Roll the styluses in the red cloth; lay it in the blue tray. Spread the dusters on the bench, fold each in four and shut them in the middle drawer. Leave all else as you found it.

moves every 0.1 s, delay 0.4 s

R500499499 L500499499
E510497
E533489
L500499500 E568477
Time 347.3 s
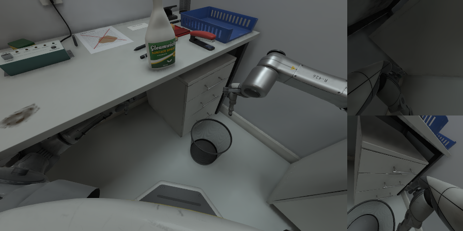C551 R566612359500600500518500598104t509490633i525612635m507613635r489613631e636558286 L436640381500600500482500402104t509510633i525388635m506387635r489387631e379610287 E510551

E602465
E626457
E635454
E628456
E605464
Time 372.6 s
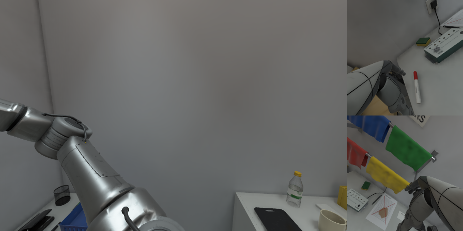C508 R359541274500600500400500507104t509490633i525612635m507613635r489613631e422529339 L358657147500600500600500493104t509510633i525388635m506387635r489387631e457627100 E414509

E583538
E614553
E639564
E654571
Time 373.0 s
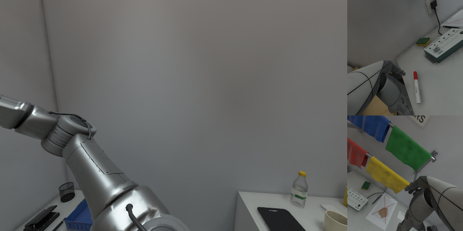C509 R361540279500600500401500511104t509490633i525612635m507613635r489613631e427529342 L354656153500600500599500489104t509510633i525388635m506387635r489387631e452626102 E416510

E658573
E651570
E632561
E605549
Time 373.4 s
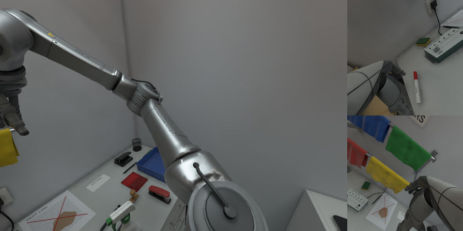C522 R399535335500600500416500554104t509490633i525612635m507613635r489613631e486524363 L337651225500600500584500446104t509510633i525388635m506387635r489387631e401621136 E443522

E570532
hold
hold
hold
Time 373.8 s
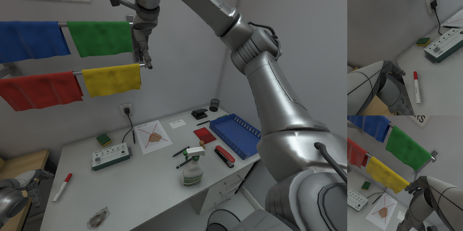C538 R480528375500600500463500593104t509490633i525612635m507613635r489613631e567517347 L366644321500600500537500407104t509510633i525388635m506387635r489387631e368615211 E478538

hold
hold
hold
R503501497
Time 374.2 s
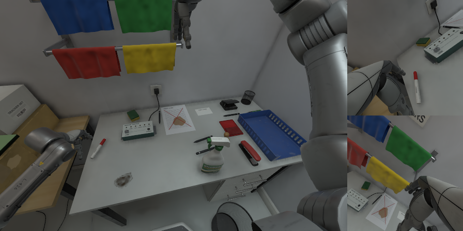C543 R507527377500600500480500598104t509490633i525612635m507613635r489613631e588515334 L385643344500600500520500402104t509510633i525388635m506387635r489387631e367613236 E488543

R510511487500501500500t501503501i500496501m500496500r500496500
R519522476500503500500t501507501i500493501m500493500r500493500
R524528469500503500500t502510501i500490500m500490500r500490500
R526528468500503500500t502511500i500490499m500489500r500490500
R525528469500503500500t501509499i500491499m500489500r500489500
R524529469499504500500t501508500i500496500m500495500r500495500
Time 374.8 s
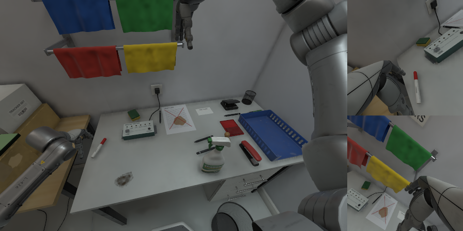C543 R509528375500600500481500598104t509490633i525611635m507612635r489612631e590516333 L385643344500600500520500402104t509510633i525388635m506387635r489387631e367613236 E489543

R523529469499504500500t500503500i500496500m500495500r500495500
R524529469499503500500t500501500m500499500
R524528468499503500500t500506500i500495500m500498500
R525529468499504500500t500499500i500499500
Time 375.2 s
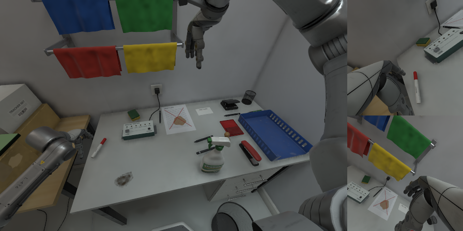C543 R518540363500600501485499599078t511504634i525598635m506598635r489599631e603521329 L385642344500600500520500402104t509510633i525388635m506387635r489387631e366613236 E489543

R524529469499504500500t500500499m500499500
R524529469499503500500t500498500
R524528469499503499500
R523528470499503499500
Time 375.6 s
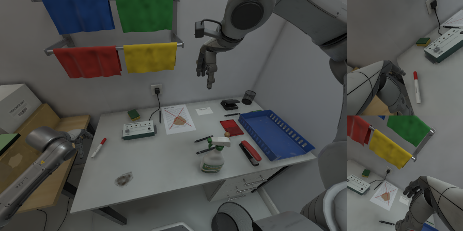C543 R528552351500600501490499600070t512508634i525593635m506595635r489594631e614525322 L385643345500600500520500402104t509510633i525388635m506387635r489387631e367613237 E489543

R519530476499503500500
R514531482499504500500
R512532486499504500500
R510529489500502499500e505531501
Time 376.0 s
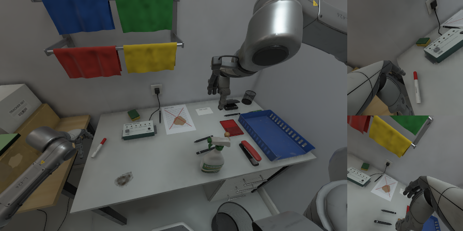C543 R537565339500600501495499600069t512508634i525593635m506594635r489594631e625528312 L385643345500600500520500402104t509510633i525388635m506387635r489387631e366613237 E489543

R505521493501500498500e492574522
R505514495500501500500e479607528
R506508498498503501500e481584518
hold
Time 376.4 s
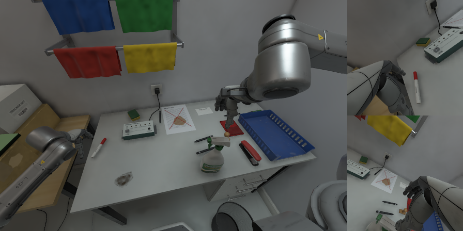C543 R544577331500600500500500600069t512508634i525593635m506594635r489594631e631531306 L385642345500600500520500402104t509510633i525388635m506387635r489387631e366613237 E489543

hold
hold
hold
R500500500
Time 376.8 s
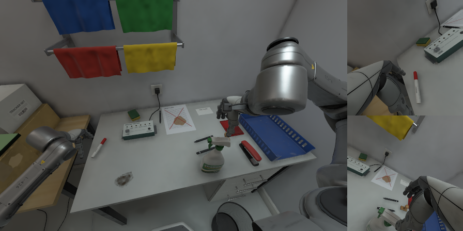C543 R546584329499600500502500600069t512508634i525593635m506594635r489594631e627562312 L385643345500600500520500402104t509510633i525388635m506387635r489387631e366613237 E489543

hold
hold
hold
hold
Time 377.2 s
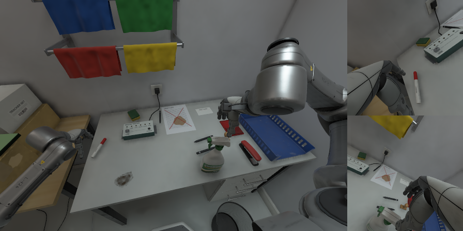C543 R546584329500600499503501600069t512508634i525593635m506594635r489594631e626564313 L385642345500600500520500402104t509510633i525388635m506387635r489387631e367613237 E489543

R500499498
hold
R500499499
hold
R500499499
Ri500499500
R500504498498500500500t501503500i500496500m500496500r500496500e502498498
R500512496493500500500t500503500i500497500m500499500e508496494
R501518495489501501500t501512499i500493500m500497499e510494490
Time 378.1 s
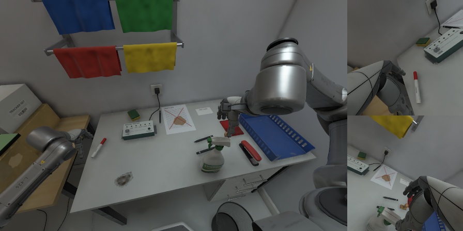C543 R546584329500600499503501600069t512508634i525593635m506594635r489594631e626564313 L385642345500600500520500402104t509510633i525388635m506387635r489387631e366613237 E489543

R502520495488501501500t500501500i500499500m500498500e510493489
R502520496491501500500t500505500i500497500m500497500e510492491
R501519497t499496500i500502500m500499500e507492493
R500518497t500498500e508491493
R500518497e508491493
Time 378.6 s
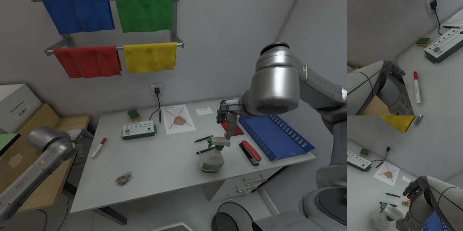C543 R546589328500600491503509600062t512512634i525589635m506592635r489591631e628562311 L385642345500600500520500402104t509510633i525388635m506387635r489387631e367613237 E489543

R501518498e506495494
R501518498
R501513498
hold
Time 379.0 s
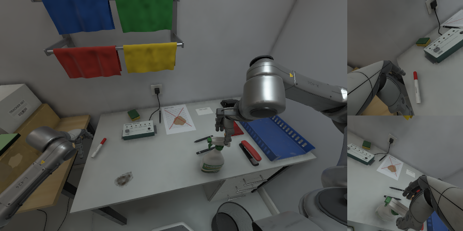C543 R547597326500598482504518598060t512513634i525589635m506589635r489590631e631559308 L385643345500600500520500402104t509510633i525388635m506387635r489387631e366613237 E489543

R500501498
hold
Rt500501500i500499500
Rt501504500i500496500m500497500r500496500
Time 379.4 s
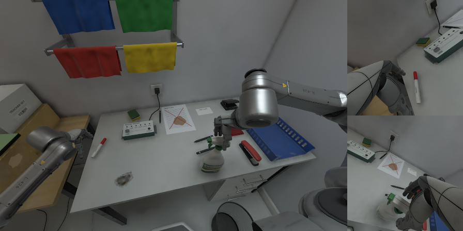C543 R547604326500598483504517598061t512512634i525589635m506590635r489590631e633558306 L385642345500600500520500402104t509510633i525388635m506387635r489387631e366613237 E489543

Rt501505500i500495500m500495500r500495500
Rt501505500i500495500r500495500
Rt501504500i500495500m500496500r500495500
Rt501504500i500495500m500496500r500495500
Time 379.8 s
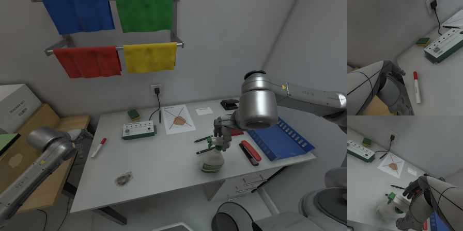C543 R547605326500599483504517598060t512513634i525589635m506590635r489590631e633559306 L385642345500600500520500402104t509510633i525388635m506387635r489387631e366613237 E489543

Ri500495500m500496500r500495500
Rt501503500i500496500m500496500r500495500
Rt501504500i500496500m500496500r500495500
Ri500496500m500496500r500495500
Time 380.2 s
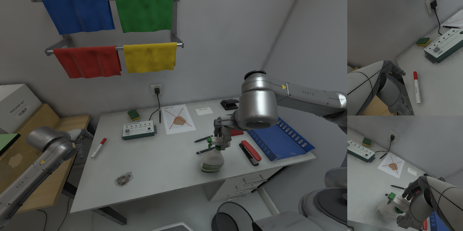C543 R547604326500599483504517598048t513518634i525582635m506584635r489584631e633559306 L385642345500600500520500402104t509510633i525388635m506387635r489387631e366613237 E489543

Rt501504500i500496500m500496500r500495500
Rt501503500i500496500m500496500r500495500
Rt501504500i500496500m500496500r500495500
Ri500496500m500496500r500499500
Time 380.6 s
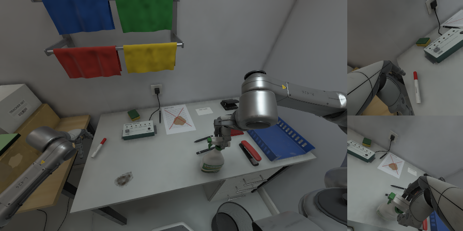C543 R547604326500599483504517598039t514523634i525577635m506579635r489577631e633559306 L385642345500600500520500402104t509510633i525388635m506387635r489387631e366613237 E489543

Rt501503500i500495500m500496500r500501500
Rt501503500i500495500m500496500
Rt501504500i500501500m500496500
Ri500502500m500496501
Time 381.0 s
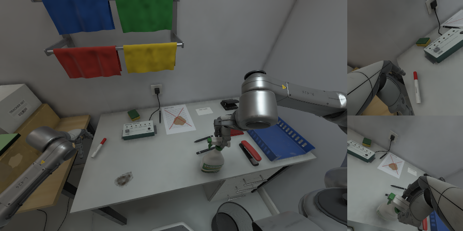C543 R547604326500599483504517598029t515527634i525572635m506574635r489572632e633559306 L385642345500600500520500402104t509510633i525388635m506387635r489387631e366613237 E489543

Rt500499500i500499500m500501500r500499500
Rt501510497i499491498m500497498r500498499
Rt502521493i499485496m500494497r500496499
Rt503529490i498483494m500492497r500496499
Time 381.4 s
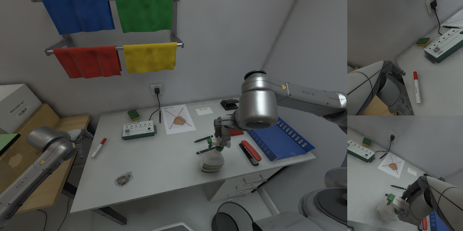C543 R547604326500599483504517598023t515530634i525570636m506570635r489573632e633559306 L385642345500600500520500402104t509510633i525388635m506387635r489387631e366613237 E489543

R500499499t502527490m500492497
Rt502527491i497483494m500491497r500497500
Rt502526491
Rt502526490r500497499
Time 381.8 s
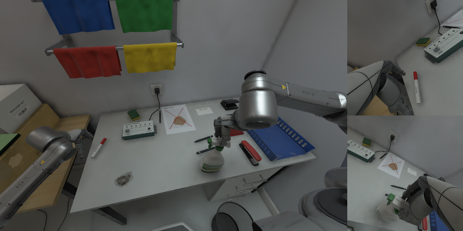C543 R547605326500599483504517598020t516532633i525568635m506569635r489570631e633559306 L385642345500600500520500402104t509510633i525388635m506387635r489387631e366613237 E489543

Rt502526490r500496499
Rt502526490
Rt502526490i499482494r500497499
Rt502526490
R500496499t502526490
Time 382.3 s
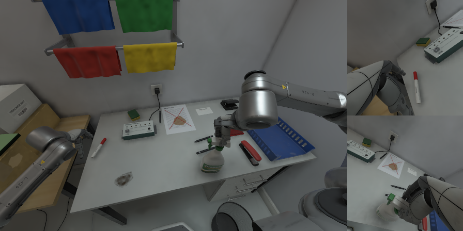C543 R547604326500599483504517598019t516533634i524568635m507569635r489569631e633559306 L385642345500600500520500402104t509510633i525388635m506387635r489387631e366613237 E489543

R500490499t502526490m499492497
R500485499t502526490
R500482500t502526490
R499479500t502526490
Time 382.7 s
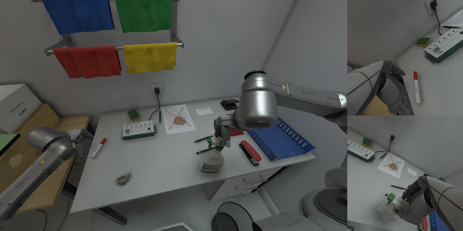C543 R547604326500599483504517598019t516533634i525567636m507569635r489569631e633559306 L385642345500600500520500402104t509510633i525388635m506387635r489387631e366613237 E489543

R499479500t502526490i497482493
R500482500t502526490
R500483500t502526490
R500486499t502526490
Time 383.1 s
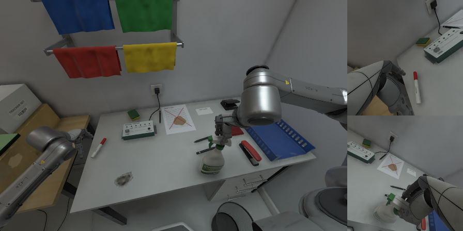C543 R547601326500599483504517598019t516533633i526568636m506569635r489569631e632556306 L385642345500600500520500402104t509510633i525388635m506387635r489387631e366613237 E489543

Rt502526490
Rt501526490
Rt501526490
Rt501526491
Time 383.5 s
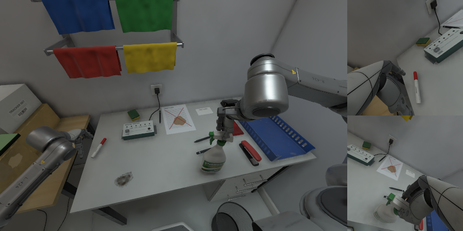C543 R547594326500599483504517598019t516533633i525568636m506569635r489569631e632553307 L385642345500600500520500402104t509510633i525388635m506387635r489387631e366613237 E489543

R500497499t501526491
R500497502t501526491
R502496512t501526490
R503496522t501526490
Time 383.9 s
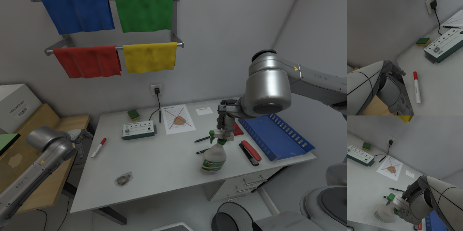C543 R547593326500599483504517598019t516533633i525568636m506569635r489569631e632552308 L385642345500600500520500402104t509510633i525388635m506387635r489387631e366613237 E489543

R503496527t501526490
R503496527t501525491
R503495527t501526490
R503495528t501526490
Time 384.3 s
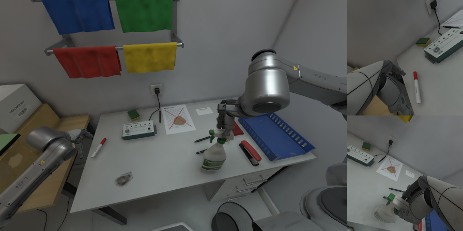C543 R547593328500599483504517598019t516533634i525568636m506569635r489569631e632552307 L385642345500600500520500402104t509510633i525388635m506387635r489387631e366613237 E489543

R504496532t501526490
R505497536t501526490
R505497539t501525491
R504497539t501525490
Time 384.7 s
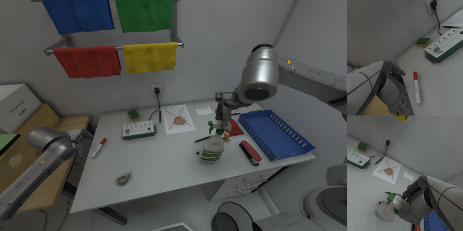C543 R548592339500598482504518598019t516533634i525568636m506569635r489569631e632553307 L385642345500600500520500402104t509510633i525388635m506387635r489387631e366613236 E489543

R505497538t501526490
R505497538t501526490
R504496538t501525491
R504496539t501525491
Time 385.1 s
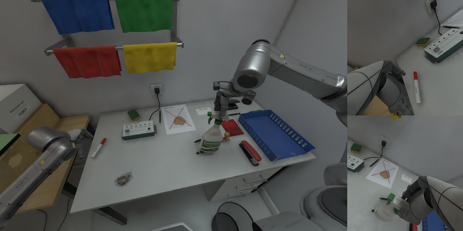C543 R550592354500598482504518598019t516533634i525568636m506569635r489569631e630554309 L385642345500600500520500402104t509510633i525388635m506387635r489387631e366613236 E489543

R504497539t501525491
R505496539t501526490e484508515
R505496538t501525490e485508514
R504496538t500525491e482505516
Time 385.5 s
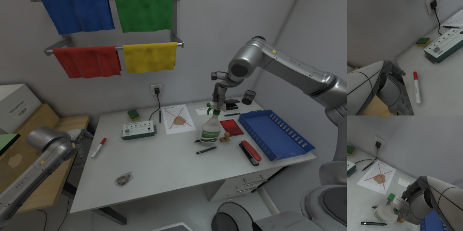C543 R552592370500598482504518598019t516533634i525568636m506569635r489569631e626556313 L385642344500600500520500402104t509510633i525388635m506387635r489387631e366613236 E489543

R504496538t500525491e483502515
R504496538t500525491
R504496538t500525491
R504497537t500526490
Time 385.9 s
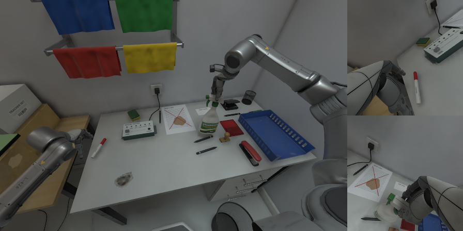C543 R554593387499598482504518598019t516533634i525568636m506569635r489569631e621558319 L385643344500600500520500402104t509510633i525388635m506387635r489387631e366613236 E489543

R503500528t500525490
R502503519t500525490
R502505514t500526490
R502505512t500526490
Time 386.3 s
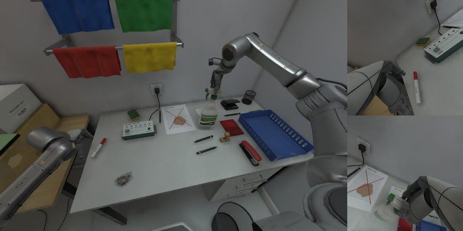C543 R556593403500598482504518598019t516533634i525568636m506569635r489569631e614558325 L385642344500600500520500402104t509510633i525388635m506387635r489387631e366613236 E489543

R501507508t500525491
R500509502t500525491m500492497
R499510499t500525491
R499508498t500526490
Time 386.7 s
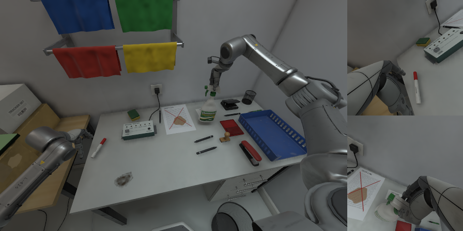C543 R558595413500598482504518598019t516533634i525567636m506569635r489569631e608559328 L385642344500600500520500402104t509510633i525388635m506387635r489387631e366613236 E489543

R499504498t500526490
Rt500526491
Rt500525491
Rt500525491
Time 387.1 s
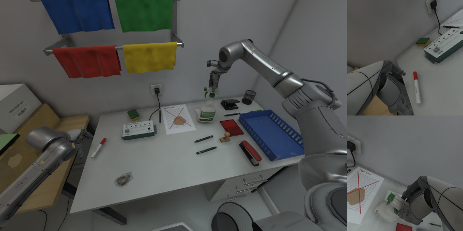C543 R558600415500599483504517598019t516533634i525567636m506569635r489569631e607561329 L385642344500600500520500402104t509510633i525388635m506387635r489387631e366613236 E489543

Rt500526490
R500496498t500526490i497482493
R500495498t500526491
Rt500525491
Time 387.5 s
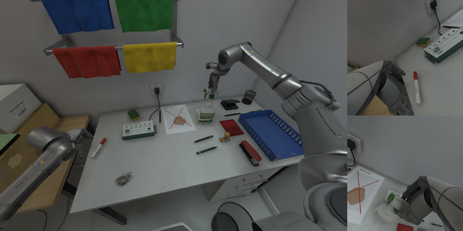C543 R558602415500599483504517598019t516533634i525567636m506569635r489569631e607562328 L385642344500600500520500402104t509510633i525388635m506387635r489387631e366613236 E489543

Rt500525491
Rt500525491
Rt499525491r500497499
Rt499525491
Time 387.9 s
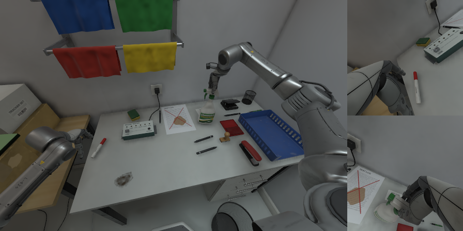C543 R558602415500599483504517598019t516533634i524568636m506569635r489569631e608562328 L385642344500600500520500402104t509510633i525388635m506387635r489387631e366613236 E489543

R499497498t499525491
R499498498t499525490
R500500498t499525490
R500500499t499525491
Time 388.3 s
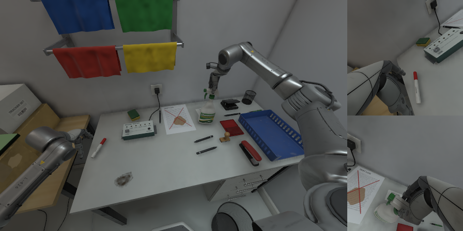C543 R558602415500599483504517598019t516533634i524568636m506569635r489569631e608562328 L385642344500600500520500402104t509510633i525388635m506387635r489387631e366613236 E489543

R500500499t499525491
R500499498t499525491
R500500498t499525491
R500500498t499525491
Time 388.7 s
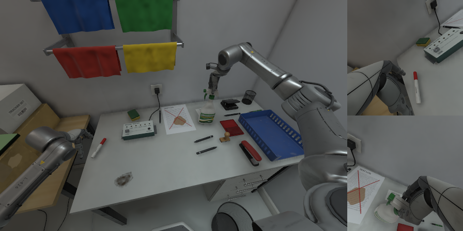C543 R558603415500599483504517598019t516533634i524568636m506569635r489569631e608562328 L385642344500600500520500402104t509510633i525388635m506387635r489387631e366613236 E489543

R500501499t499525491m500493497
R500503499t499525491
R500497499t499526491
Rt499526491
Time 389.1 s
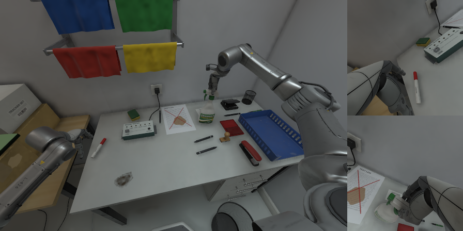C543 R558604415499599483504517598019t516533634i524567636m506568635r489569631e608563328 L385642344500600500520500402104t509510633i525388635m506387635r489387631e366613236 E489543

Rt498526491
Rt498526490
Rt498526490
Rt498526490
